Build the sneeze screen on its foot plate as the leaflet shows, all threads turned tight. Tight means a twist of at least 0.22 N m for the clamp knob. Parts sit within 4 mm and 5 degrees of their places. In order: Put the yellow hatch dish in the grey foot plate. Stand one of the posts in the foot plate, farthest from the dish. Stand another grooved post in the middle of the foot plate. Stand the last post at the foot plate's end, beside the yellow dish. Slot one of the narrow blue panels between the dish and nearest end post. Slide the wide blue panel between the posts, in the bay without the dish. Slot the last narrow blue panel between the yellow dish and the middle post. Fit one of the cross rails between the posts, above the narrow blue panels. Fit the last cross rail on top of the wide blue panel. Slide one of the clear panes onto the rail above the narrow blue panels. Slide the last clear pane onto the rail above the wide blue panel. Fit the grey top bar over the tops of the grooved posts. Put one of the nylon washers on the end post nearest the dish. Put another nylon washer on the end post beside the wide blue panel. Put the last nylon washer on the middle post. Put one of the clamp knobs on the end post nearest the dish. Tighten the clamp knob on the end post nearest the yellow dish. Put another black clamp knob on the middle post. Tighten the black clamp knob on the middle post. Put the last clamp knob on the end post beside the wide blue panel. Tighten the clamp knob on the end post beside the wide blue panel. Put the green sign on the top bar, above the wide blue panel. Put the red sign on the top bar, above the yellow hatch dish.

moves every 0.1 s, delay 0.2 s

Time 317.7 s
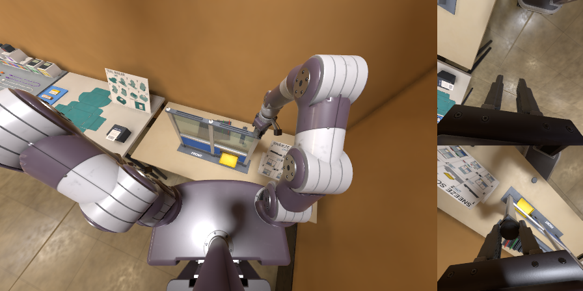C562 R550654351500600500410500456035e548543308 L402662294478597504500504400028e431540280 E500562

R501499499500552499500
R501499498500552499500
R501499498500553499500
R501499499500553499500
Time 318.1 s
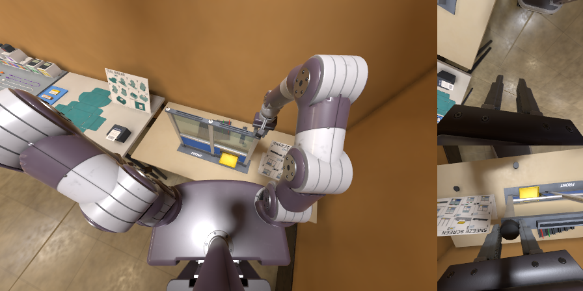C562 R550654351499600500406499534035e548543308 L402662294478597504500504400028e431540280 E500562

R501499499499553499500
R501498499499553499500
R501498498500553500500
R501498498500554500500
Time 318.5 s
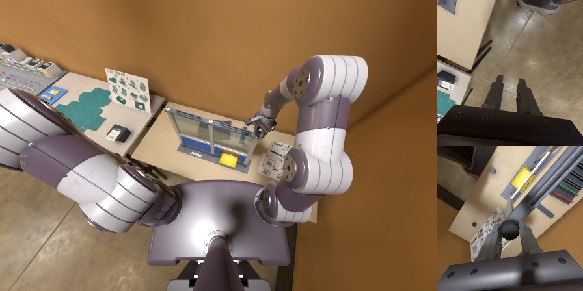C562 R550655352500600500459500591035e548543307 L402662294478597504500504400028e431540280 E500562

R501499498500553500500
R501499499500554499500
R500499499500551500500
R500499500500533500500
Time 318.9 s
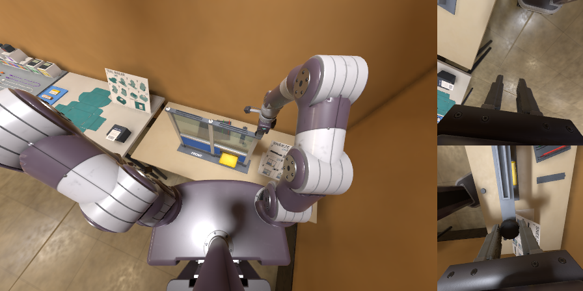C562 R550654351500600500536500593036e548543307 L402662294478597504500504400028e431540280 E500562

hold
hold
hold
R500499499500499500510
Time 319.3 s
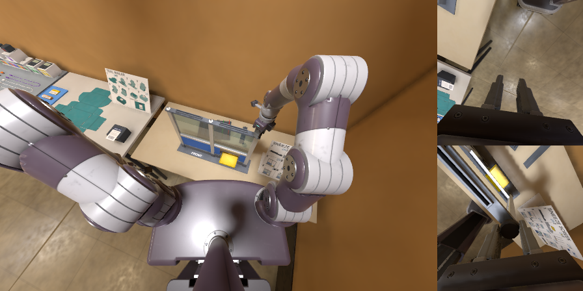C562 R550654351500600500575500566036e548543307 L402662294478597504500504400028e431540280 E500562

R500499499500494500509
R501499499500476500500
R501499499500457500500
R500500499500448501500
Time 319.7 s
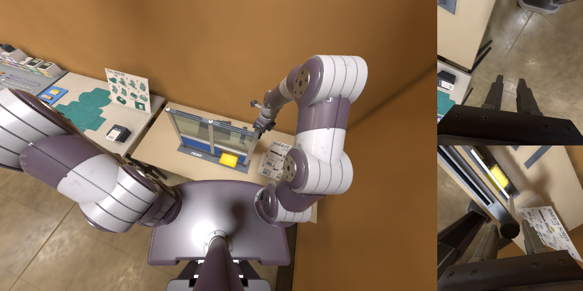C562 R550654351500600500572500569045e548543307 L402662294478597504500504400028e431540280 E500562

R500500499500447501500
R501499499500446500500
R501499499500446500500
R500499499500446501500
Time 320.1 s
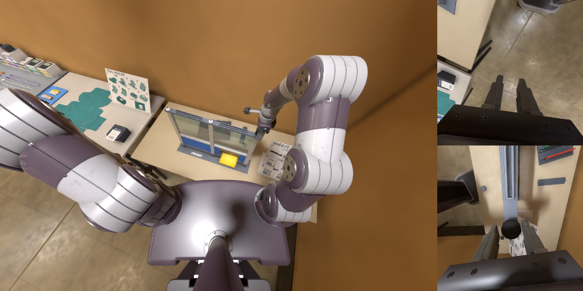C562 R550654351500600500509500600044e548543307 L402662294478597504500504400028e431540280 E500562

R500499499500447501500
R501500499500447500500
R501500499500447500500
R500499499500446500500
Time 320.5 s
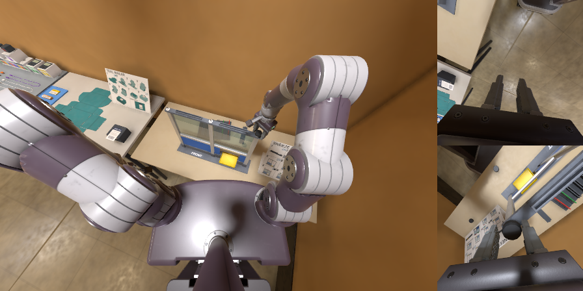C562 R550654351500600500433500574044e548543307 L402662294478597504500504400028e431540280 E500562

R500499499500446500500
R500500499500447500500
R501500499500447501500
R501499499500447501500
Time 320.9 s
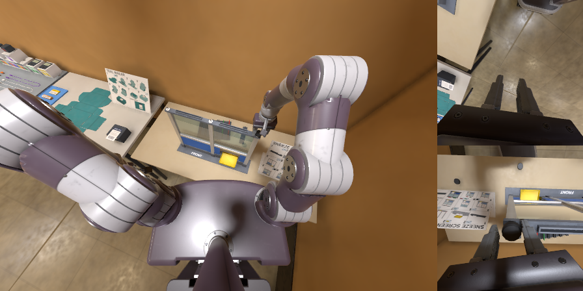C562 R550654351500600500400500503044e548543307 L402662294478597504500504400028e431540280 E500562

R500499499500447500500
R500499499500446500500
R501499499500450500479
R501500499501471500500
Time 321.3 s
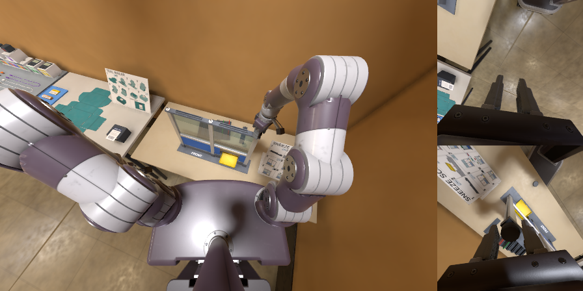C562 R550654351500600500429500429044e548543307 L402662294478597504500504400028e431540280 E500562

R500500499501496500500
R500500499500522500500
R500500500500542500500
R500500500500551500500
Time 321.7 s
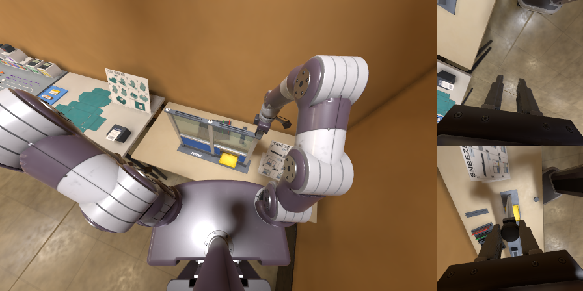C562 R550654351500600500466500406034e548543307 L402662294478597504500504400028e431540280 E500562

R500500499500549500500
R501499499500531500500
hold
hold
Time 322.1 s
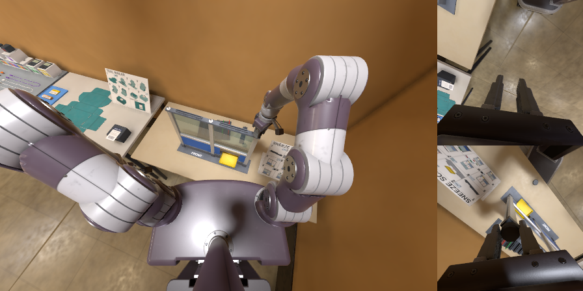C562 R550654351500600501415500447036e548543307 L402662294478597504500504400028e431540280 E500562

hold
R501499499500502500526
hold
hold
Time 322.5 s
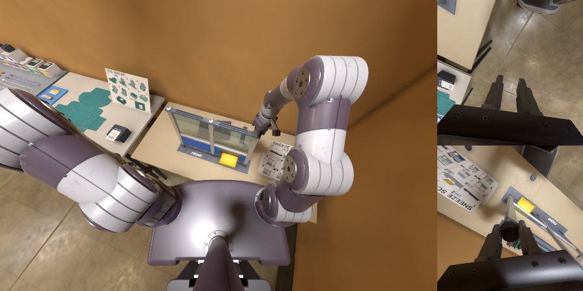C562 R550654351500600500410500456034e548543307 L402662294478597504500504400028e431540280 E500562

R500500499500500500500
R500495499
R500486499
R503482496499500500506
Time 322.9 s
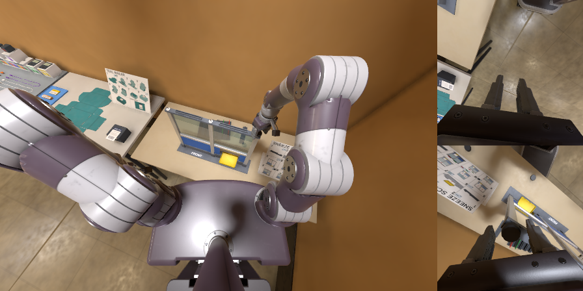C562 R550654351500600500410500457060e548543307 L402662294478597504500504400028e431540280 E500562

R507483489
R514496483498500501500
R522514479496499501500
R527529480496499501500
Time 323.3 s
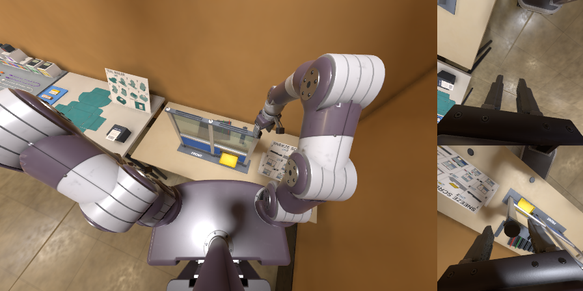C562 R552648348500600499410500457066e549540302 L402662294478597504500504400028e431540280 E500562

R530538485497500501500
R532543489497500501500
R533544491498500501500
R533544491499501501500
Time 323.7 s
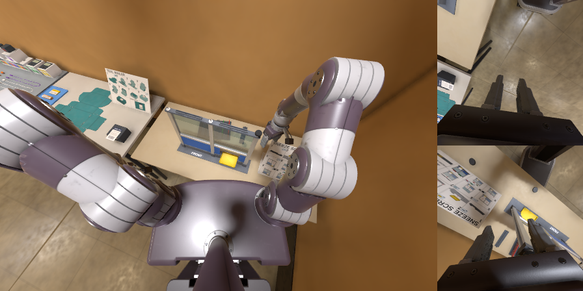C562 R564661341497600494410495456066e555544307 L402662294478597504500504400028e431540280 E500562

R533543491499500501500
R533543490500500501500e534535517
R533543490501500502500e534535513
R532543489501500502500e535537508
